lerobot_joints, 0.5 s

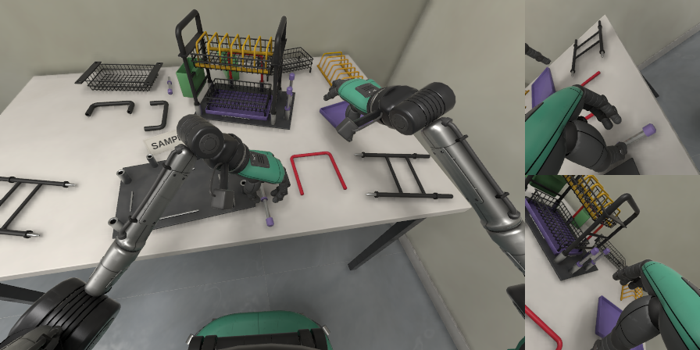R joints 25 41 -16 121 26 -62 15, 569 -217 161, 40 -5 -91, 88 31 37, 96, tips 15 -12 123, 21 106 124, 4 106 125, -13 107 122, -28 104 102. L joints 29 13 -34 115 46 -91 -30, 400 -30 78, 2 1 -100, -17 99 1, 25, tips 15 -27 124, 24 -67 126, 6 -67 125, -10 -40 66, -22 -39 60. Torso joints 223. Base. Head -3 45. Camera 144 -5 504, 60 -4 -80, -5 -100 1
{"right_j1.pos": 25.0, "right_j2.pos": 41.4, "right_j3.pos": -15.9, "right_j4.pos": 120.8, "right_j5.pos": 25.6, "right_j6.pos": -62.4, "right_j7.pos": 14.7, "right_grip.pos": 100, "right_thumb_x.pos": 15.0, "right_thumb_y.pos": -12.1, "right_thumb_z.pos": 123.1, "right_index_x.pos": 21.1, "right_index_y.pos": 105.7, "right_index_z.pos": 124.2, "right_middle_x.pos": 4.0, "right_middle_y.pos": 106.3, "right_middle_z.pos": 125.3, "right_ring_x.pos": -12.5, "right_ring_y.pos": 106.7, "right_ring_z.pos": 121.6, "right_little_x.pos": -28.2, "right_little_y.pos": 104.4, "right_little_z.pos": 102.2, "left_j1.pos": 29.4, "left_j2.pos": 12.7, "left_j3.pos": -34.3, "left_j4.pos": 114.7, "left_j5.pos": 45.6, "left_j6.pos": -91.1, "left_j7.pos": -29.8, "left_grip.pos": 26, "left_thumb_x.pos": 15.1, "left_thumb_y.pos": -26.8, "left_thumb_z.pos": 124.3, "left_index_x.pos": 23.7, "left_index_y.pos": -67.1, "left_index_z.pos": 125.7, "left_middle_x.pos": 6.4, "left_middle_y.pos": -67.4, "left_middle_z.pos": 125.4, "left_ring_x.pos": -9.9, "left_ring_y.pos": -40.1, "left_ring_z.pos": 66.4, "left_little_x.pos": -21.6, "left_little_y.pos": -39.0, "left_little_z.pos": 59.7, "t1.pos": 222.7, "forward.pos": 0.0, "left.pos": 0.0, "turn_left.pos": 0.0, "pan.pos": -3.1, "tilt.pos": 44.7}

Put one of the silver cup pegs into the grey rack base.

{"right_j1.pos": 24.9, "right_j2.pos": 41.4, "right_j3.pos": -15.9, "right_j4.pos": 120.7, "right_j5.pos": 25.6, "right_j6.pos": -62.3, "right_j7.pos": 14.6, "right_grip.pos": 100, "right_thumb_x.pos": 14.9, "right_thumb_y.pos": -12.0, "right_thumb_z.pos": 123.1, "right_index_x.pos": 21.1, "right_index_y.pos": 105.6, "right_index_z.pos": 124.3, "right_middle_x.pos": 3.9, "right_middle_y.pos": 106.3, "right_middle_z.pos": 125.3, "right_ring_x.pos": -12.6, "right_ring_y.pos": 106.7, "right_ring_z.pos": 121.6, "right_little_x.pos": -28.2, "right_little_y.pos": 104.3, "right_little_z.pos": 102.2, "left_j1.pos": 29.9, "left_j2.pos": 13.5, "left_j3.pos": -35.8, "left_j4.pos": 113.2, "left_j5.pos": 47.3, "left_j6.pos": -89.3, "left_j7.pos": -30.0, "left_grip.pos": 27, "left_thumb_x.pos": 15.2, "left_thumb_y.pos": -26.6, "left_thumb_z.pos": 124.3, "left_index_x.pos": 23.7, "left_index_y.pos": -67.5, "left_index_z.pos": 125.6, "left_middle_x.pos": 6.3, "left_middle_y.pos": -67.0, "left_middle_z.pos": 125.4, "left_ring_x.pos": -9.5, "left_ring_y.pos": -40.2, "left_ring_z.pos": 66.3, "left_little_x.pos": -21.4, "left_little_y.pos": -39.1, "left_little_z.pos": 59.7, "t1.pos": 223.2, "forward.pos": 0.0, "left.pos": 0.0, "turn_left.pos": 0.0, "pan.pos": -3.1, "tilt.pos": 44.7}
